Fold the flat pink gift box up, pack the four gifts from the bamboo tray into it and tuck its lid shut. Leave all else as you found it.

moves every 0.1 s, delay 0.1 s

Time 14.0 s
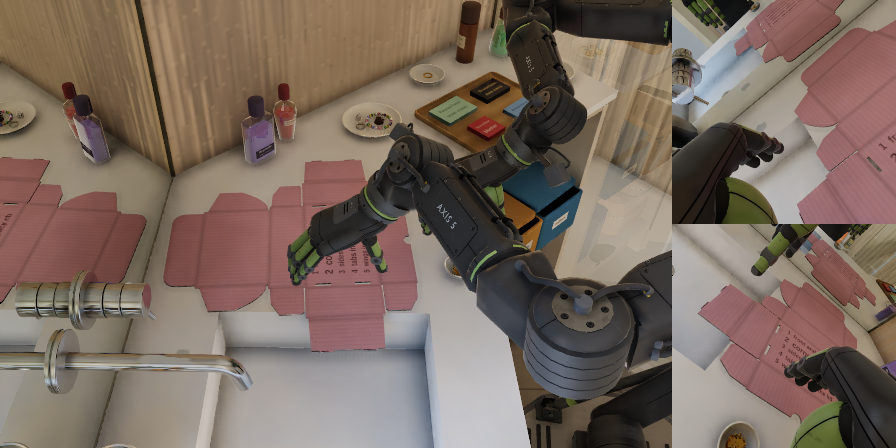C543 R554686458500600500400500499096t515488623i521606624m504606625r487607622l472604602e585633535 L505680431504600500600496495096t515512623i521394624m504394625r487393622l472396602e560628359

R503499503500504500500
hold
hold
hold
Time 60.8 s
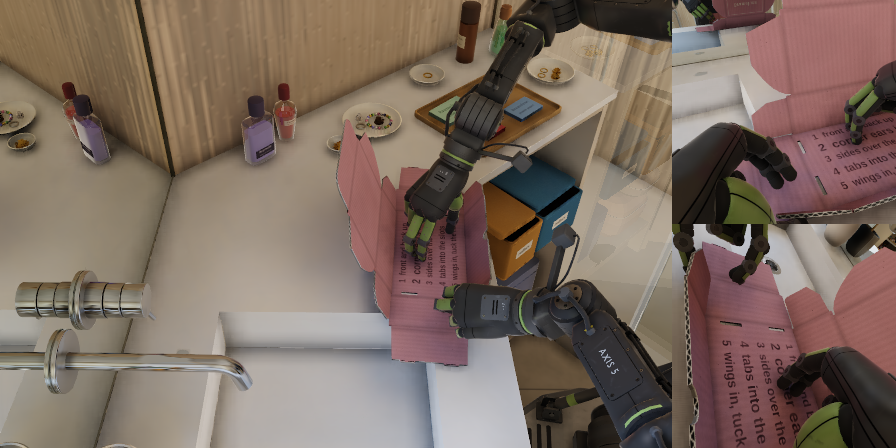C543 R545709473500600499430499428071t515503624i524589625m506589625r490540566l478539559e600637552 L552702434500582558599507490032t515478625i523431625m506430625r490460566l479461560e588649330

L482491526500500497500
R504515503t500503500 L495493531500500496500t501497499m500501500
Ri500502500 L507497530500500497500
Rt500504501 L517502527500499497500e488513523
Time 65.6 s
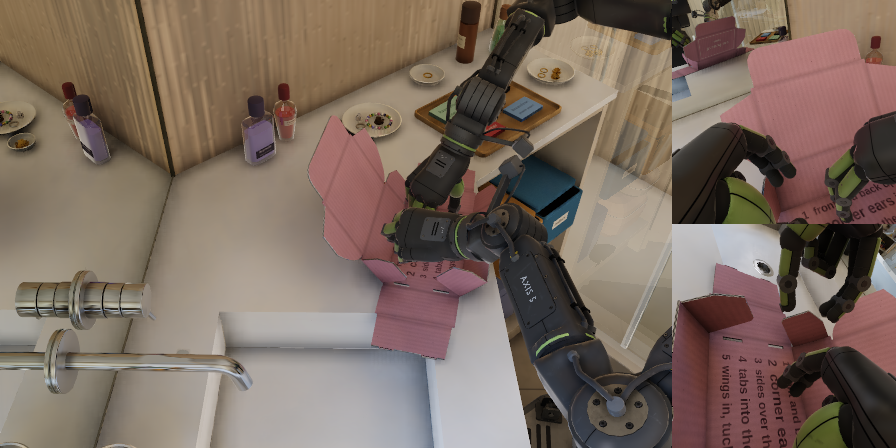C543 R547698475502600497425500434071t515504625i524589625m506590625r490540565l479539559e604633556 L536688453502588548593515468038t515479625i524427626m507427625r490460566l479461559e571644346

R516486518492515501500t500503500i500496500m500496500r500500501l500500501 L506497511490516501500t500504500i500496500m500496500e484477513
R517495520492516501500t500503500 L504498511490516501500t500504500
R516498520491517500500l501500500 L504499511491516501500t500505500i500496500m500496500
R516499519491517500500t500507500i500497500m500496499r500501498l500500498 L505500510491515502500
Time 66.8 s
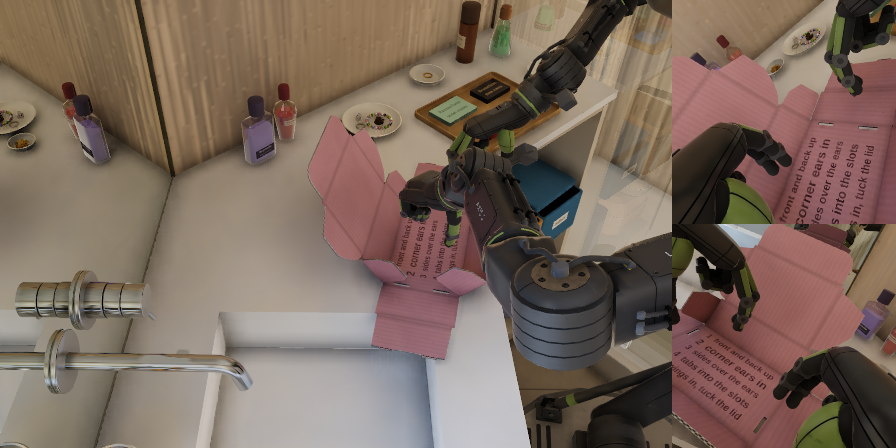C543 R567693499484592463401485507043t515516624i524574625m506574625r490540566l478539559e646634573 L544694466503600504548502412065t515493625i524413626m506413625r490460566l479461559e557627368

R521506514489515501500t500504500i500497500m500497500 L505531507496507504500t500503500i500498500m500498500e498515516
R521515509488509502500t500504500 L503533504499504502500e500518512
R520523503488503502500t500502500i500499500 L501529501500501501500
R513516499492500501500t500506499i500497499m500497499r500500498l500500499 L500517500
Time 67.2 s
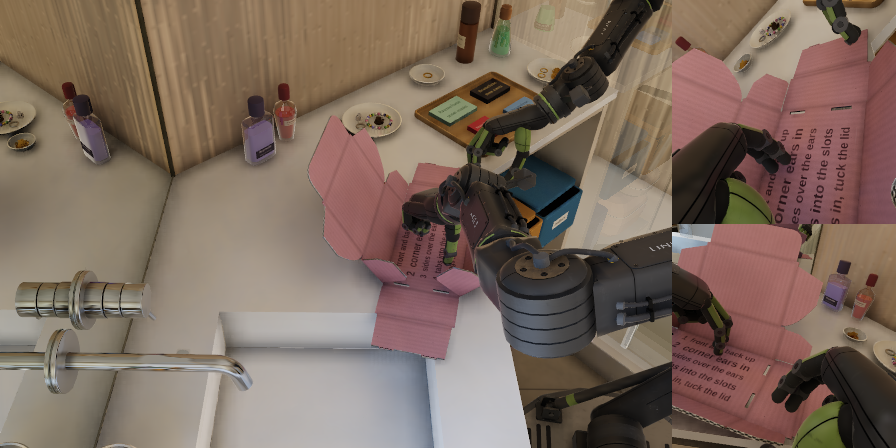C543 R576699503476583451404486523036t515520624i524571625m506571625r490540566l479539559e656632574 L545708468500600500541500409070t515496625i524411626m506411625r490460566l479461559e556634373

R505505498t500502500i500499500m500499500r499500500l501500500
Rt500506499i500497500m500497500r500500499l501500499
Rt500499501i500502501m500502501r500500501l500500501
Rt500499500
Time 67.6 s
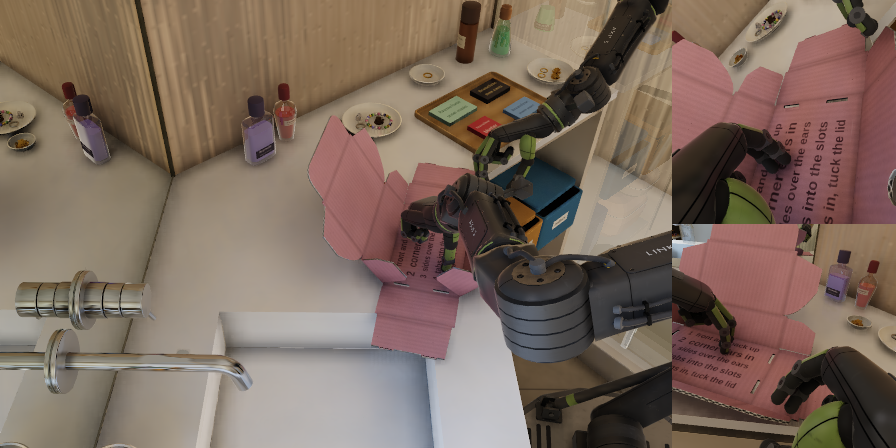C543 R577700503476582448404486523029t515525624i524569625m506569625r490540565l479539559e657632574 L545709468500600500541500409070t515496625i524411626m506411625r490460566l479461559e557635373

Ri500502500
L501499498
L502499498
hold
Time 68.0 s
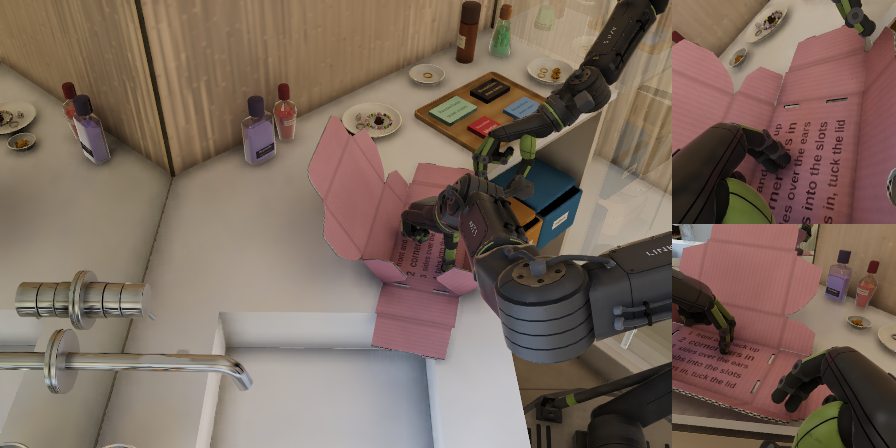C543 R577700503476582448404486523033t515523624i524571625m506571626r490540566l478539560e657632574 L545709468500600500541500409070t515496625i524411626m506411625r490460566l479461559e557636373

hold
hold
L500500499
L500503499
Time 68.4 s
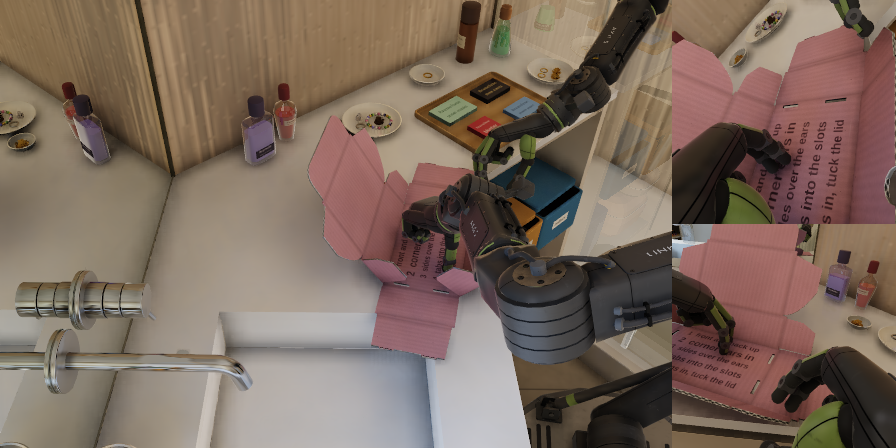C543 R577700503476582448404486523034t515523624i524571625m506571626r490540566l478539560e657632574 L545709468500600500541500409070t515496625i524411626m506411625r490460566l479461559e557636373

L501506499
L501508498i500499500
L501509498t501495500i500501500m500502500r500500499l500500499
Lt501490500i499503500m500503500r500500497l501500497
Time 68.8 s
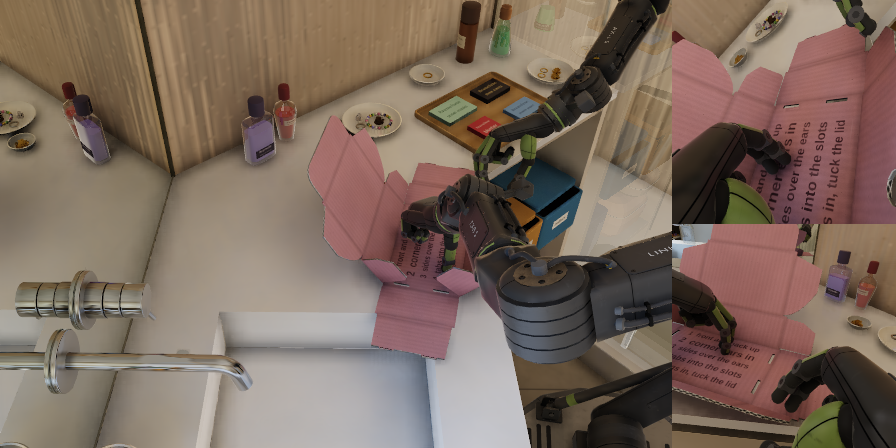C543 R577700503476582448404486523034t515523624i524571625m506571626r490540566l478539560e657632574 L545710468499600500541501409070t515497624i524411626m506412625r490460566l479461559e557636374

Lt501490500
L502509497t501491500m500502500r500500497
Lt501493500i500502500m500501500r500500497l500500498
R496505499t500501500i500499500m500499500 L501510497t501495500i500501500m500500501
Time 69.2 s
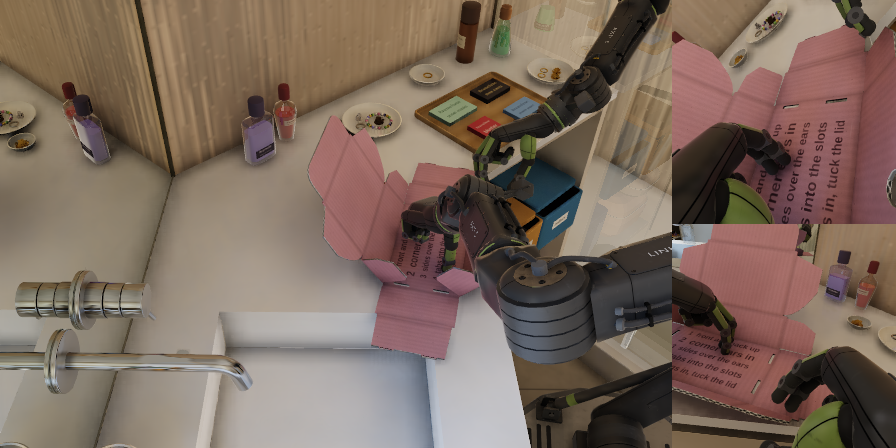C543 R577700503476582448404486523034t515523624i524571625m506571626r490540566l478539560e657632574 L545710468499600501541501409070t514497624i523411626m506413625r491460562l479461556e557636374

R487514499499500501500 L501512497r499499498l500499499
R478513500t500503500m500498500l501500499 L501513497t501496501m500499501r499499500
R472500503499501498500t500507499i500497499m500496499r500500498l501500498 Lr500499501l500500501
R468489502499501496500t500502500i500499500m500498500r500499500l501500500e478498500 L501514497r500500502l500500502
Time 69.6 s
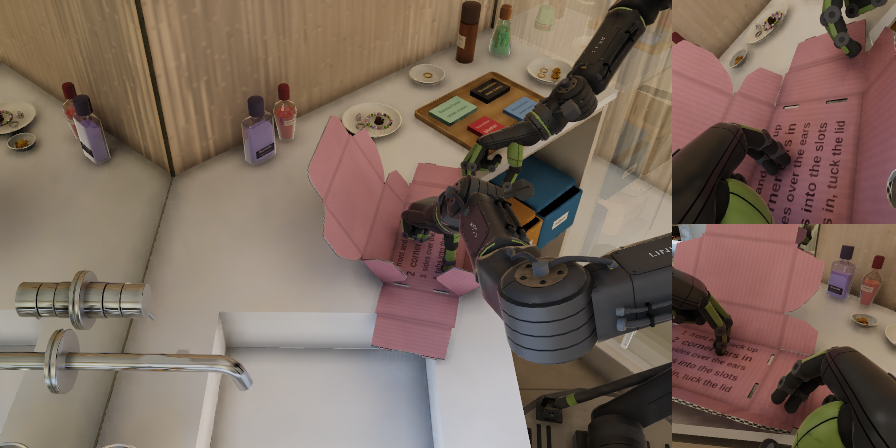C543 R569704503476581447404487524029t515525624i524569625m506569625r490540566l479539559e651637573 L545710469499600501541501409070t514498624i523412625m506414625r490459561l479460555e557636374

R466487496498500494500t500499500m501500500r500500501 L502514496i500499500m500498500r500500502
R469489486498500494500r500500501l500500501 Lt501496500
R478491475499500494500t501499500m500501500 Lr500500501l500501501
R491495468499500495500 Lr500500501
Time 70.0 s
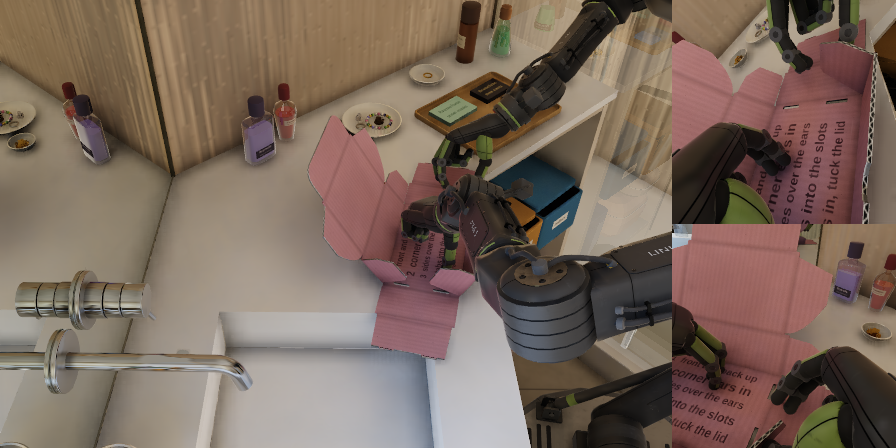C543 R556700498483582445403496524030t514524624i524569625m507569625r490540566l479539560e638638571 L545710469499600501541501409071t514498624i523412625m506414625r490460563l478460557e557636374

R504500466499500497500t502500501
R512505470500500498500 Lr500500501l501500501
R514509477500500498500
R508503488t502499500
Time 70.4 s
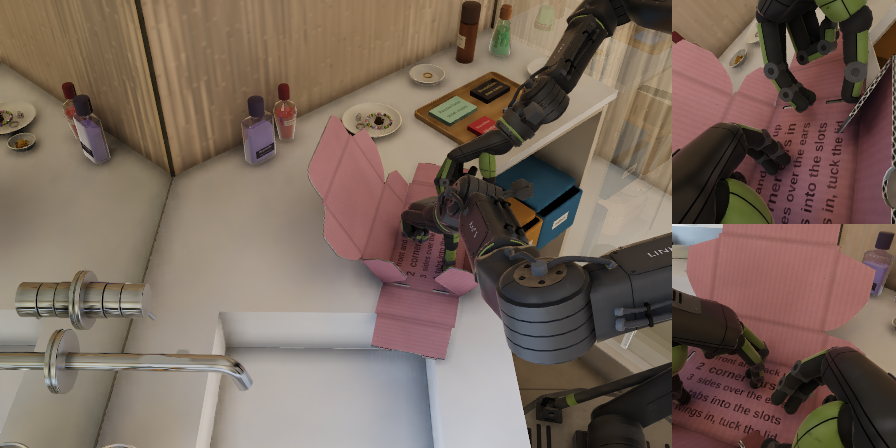C543 R560701485487582445403500524029t515525625i524569625m506569625r490540566l479539560e632645568 L545710468500600501541501409071t514498624i523412625m506413625r490460564l479461558e557636374

R498490501
R491477509500500501500t501498500
R489469512t500498500e501478507
R489471519t499499500i500501500m500501500e505475508
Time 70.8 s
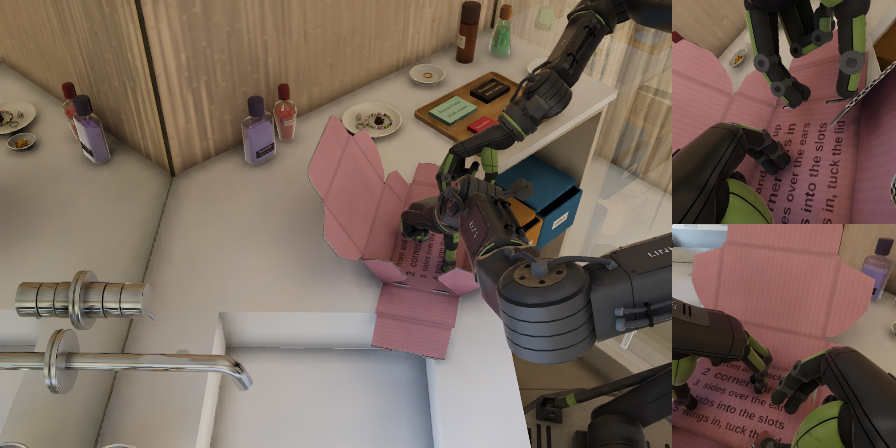C543 R558693488486582445403499524030t516524625i524569625m506569625r490540566l479539560e632639570 L545710468500600501541501409071t514498624i523412625m506413624r490460565l479461558e557636374

R488481529
R489493537t499499500i500502500m500502500
R490503543
R489511544t500498500i500502500m500502500
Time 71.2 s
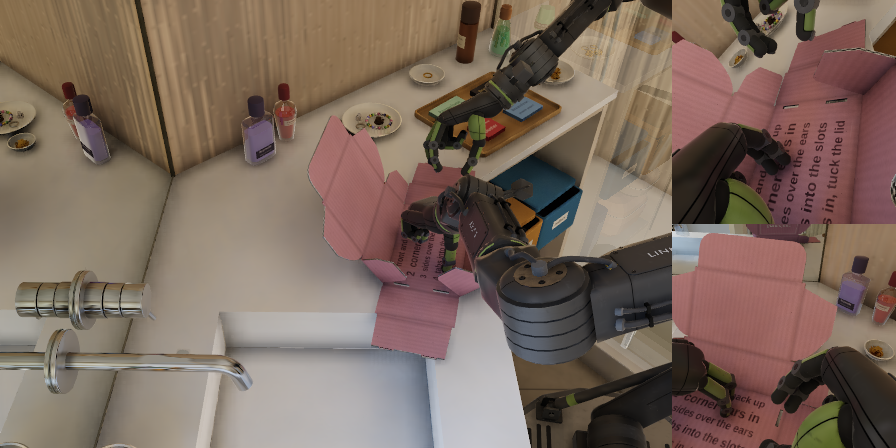C543 R553689503486582445403500524033t515523625i524571625m506571625r490540566l479539560e639631573 L545710468500600501541501409071t514498624i523411625m506413624r490460565l479461558e557636374

R486515543500500499500
R480518536499500498500t500497500i500503500m500503500
R472522526499501497500
R469525516500500496500t500497500i500503500m500503500e467503492
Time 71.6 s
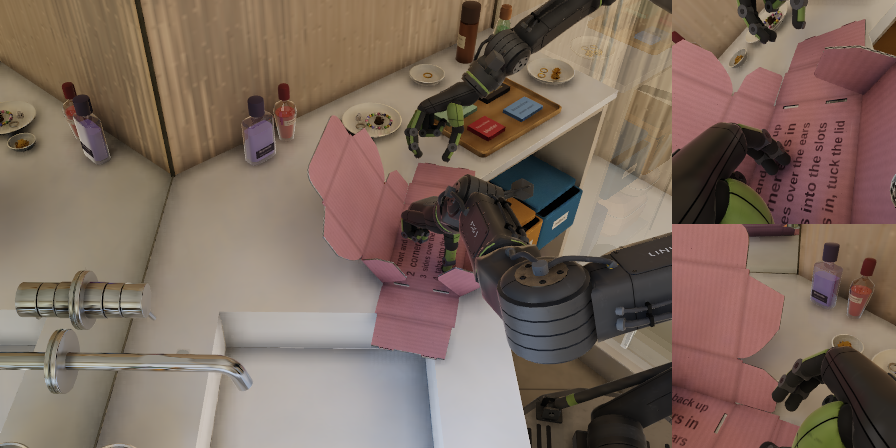C543 R544698519488582444403502524038t515520625i524574625m506574625r490540566l479539560e637630572 L545710468500600501541501409071t514498624i523412625m506413625r490460565l479461558e557636374

R471523510500500496500e467501491
R478514501
R489506487500500499500
R496502479
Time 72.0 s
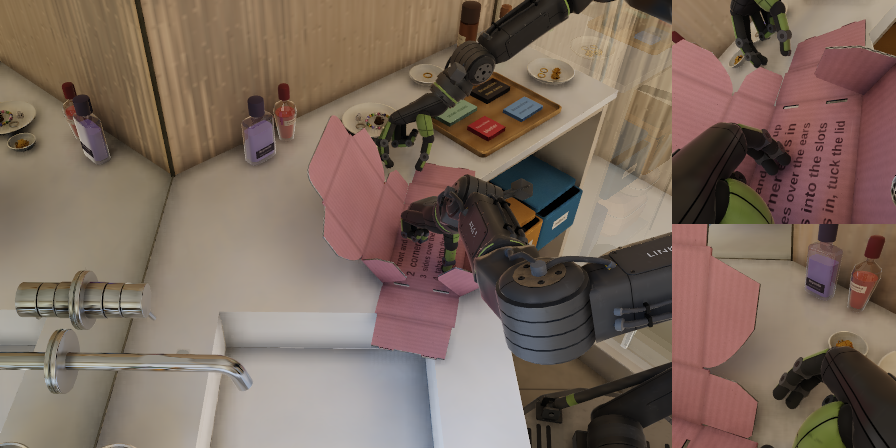C543 R535705519491582443403506524042t515519625i524575625m506575625r490540566l479539560e626632569 L545710468500600501541501409071t514498624i523412625m506413624r490460565l479461558e557636374

R498500477
R503496479i500499500
R513490486500501501500
R520489491501500504500t500504500m500498500
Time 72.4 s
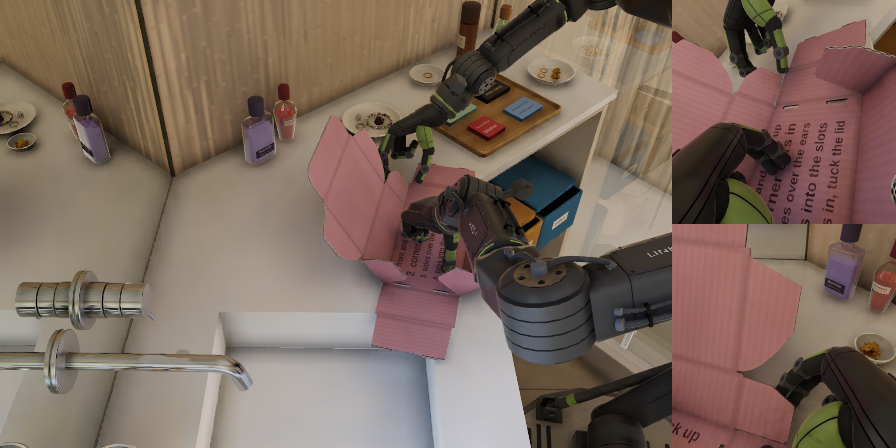C543 R537703511491582443403506524042t515519625i524575625m506575625r490540566l479539560e626635569 L545710468500600501541501409071t514498624i523412625m506413624r490460565l479461558e557636374

R521492491502500507500t500508499i500497500m500496499r500500498l500500498
R519496487502500509500t500509499i500496500r500500497
R517497481502499510500t500507498i500495499m500497499r500500497l501500497
R510497475502499509500t500503499i500497499r500500497l501501497
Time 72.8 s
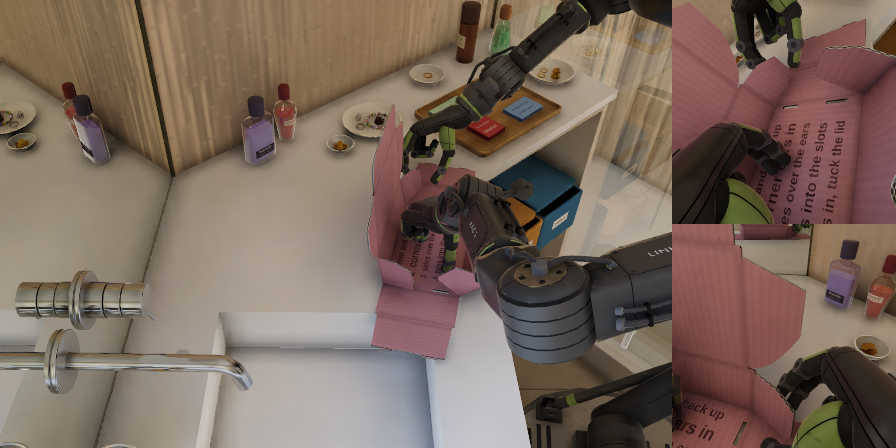C543 R545701506480582446403493524030t515527623i524573625m506572624r490540563l479539558e635640570 L545710469500600501541501409071t514498624i523412625m506413624r490460565l479461558e557636374

R500496470502500508500t500502500r500500497
R489497469502500506500t500503500i500496500m500497500r500500497l500500498
R480501473501499504500r500500497l500500498e476517486
R476506481501500503500t500503499i500497500m500497500l500500498e476514486
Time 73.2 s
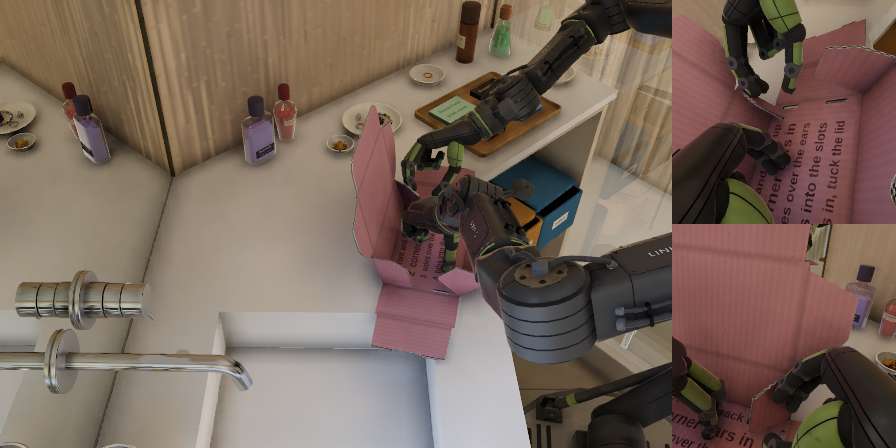C543 R541700494473581448404483524024t515530623i523569625m506569624r490540560l479540554e630648566 L545710468500600501541501409071t514498624i523412625m506413625r490460565l479461558e557636374

R478509488t500494501i500501501m500500501r499501505l500500502
R489503494m500502501r499502505
R504488500
R514474504m500503501r500500502l500500502
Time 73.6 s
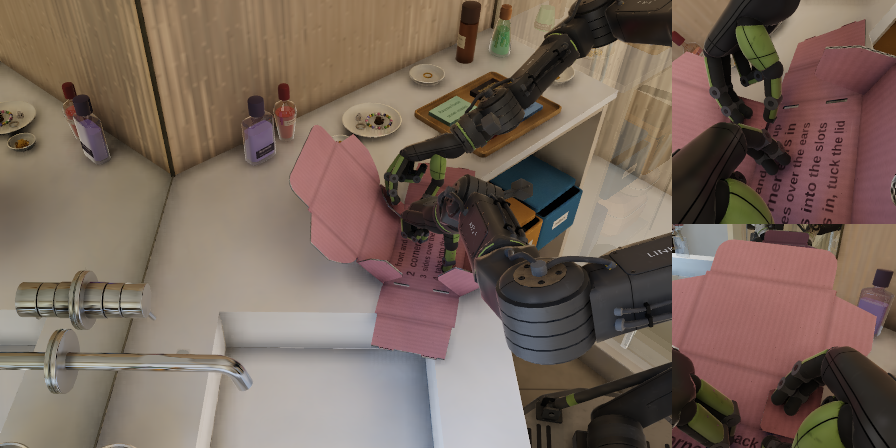C543 R536700491472581448405482524029t515525624i523569626m506569625r490541564l479540556e626650564 L545710468500600501541501409071t514498624i523412625m506413624r490460565l479461558e557636374

R516466507499499499500m500501501
R515470515498497497500l500500502
R513480529496493495500m500499500r500499501
R508490531495492495500
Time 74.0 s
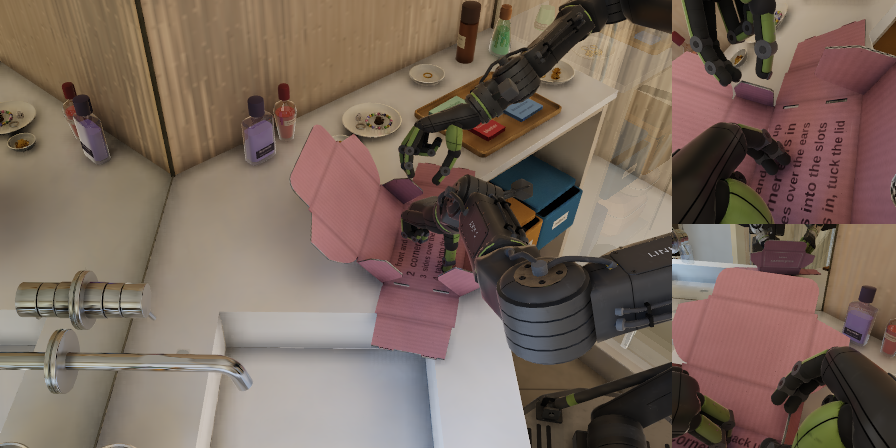C543 R543688499478580445403487520030t515524624i523569626m506570626r490540565l478539558e634638570 L545710468500600501541501409071t514498624i523411625m506413624r490460565l479461558e557636374

R501497522496495498500l501500501
R498502512497497499500
R497505509498498499500
R497505509498499499500
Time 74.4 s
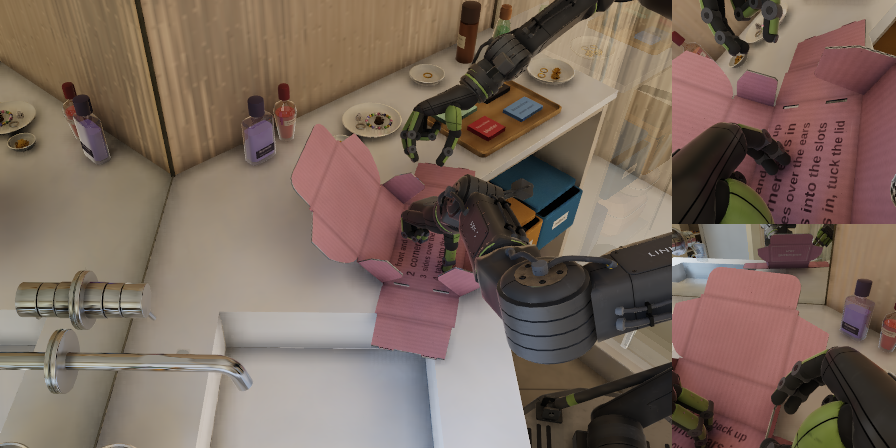C543 R543689506483578439402490515030t515524624i523569626m506569626r490540566l479539559e636632572 L545710468500600501541501409071t514498624i523412625m506413624r490460565l479461558e557636374

R498505508498498499500e496489501
R498505509498498500500
R498504508498498500500
R499505507498497499500e492489499
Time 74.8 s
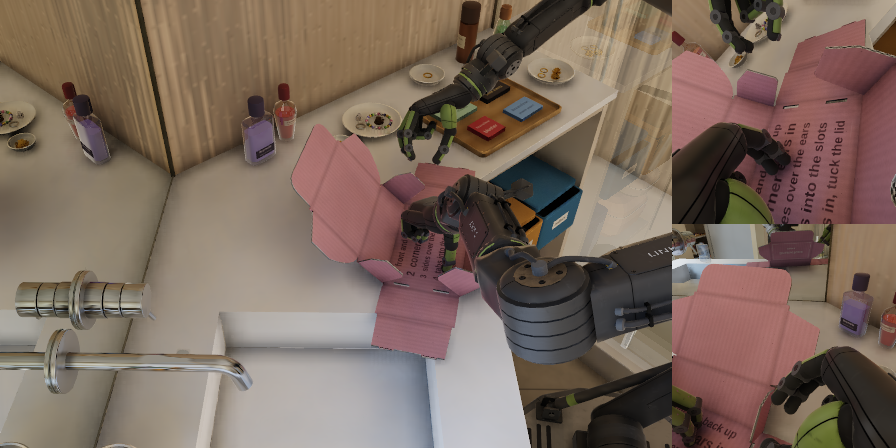C543 R543691510485576436401491512030t515524624i523569626m506569626r490540566l479539559e634628572 L545710468500600501541501409071t514498624i523412625m506413624r490460565l479461558e557636374

R496504509e493491499
R495506513499499499500e500507499
R496508514498498499500e507522499
R497509514497497500500e510523499
